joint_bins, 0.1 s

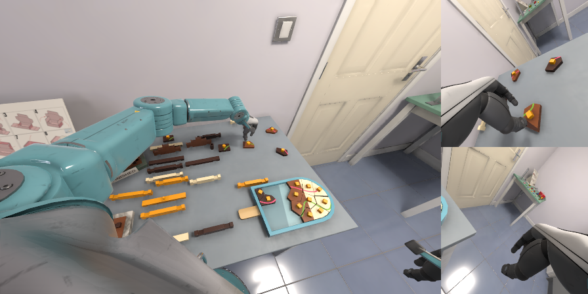R joints 106 71 -124 133 36 -78 109, 420 -340 94, 0 0 -100, 84 -55 0, 18, tips 16 24 125, 15 70 125, 7 44 74. L joints 82 31 -89 63 63 -44 30, 675 211 64, 1 0 -100, -98 21 -1, 17, tips 15 -24 125, 16 -70 125, 6 -43 73. Torso joints 296. Base. Head 32 46. Camera 141 42 552, 59 37 -72, 53 -85 0

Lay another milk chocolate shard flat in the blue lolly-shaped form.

128 128 128 128 128 128 128 47 128 128 128 128 128 128 128 128 128 125 125 129 122 131 131 123 32 128 123 128 127 132 128 128 128 128 128 128 128 128 128 128
